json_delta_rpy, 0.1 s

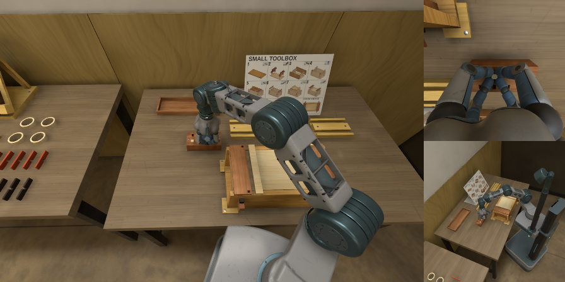R 465 395 865, 0 0 -100, 37 93 0, 13, tips 0 -15 156, 16 0 157, 0 16 157, -16 0 157. Base. Head 22 54. Camera 8 190 1545, 54 22 -81, 37 -93 0

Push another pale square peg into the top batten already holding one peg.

{"arm": {"position": {"x": 0.1, "y": -0.2, "z": 1.0}, "grip": 0.00}}
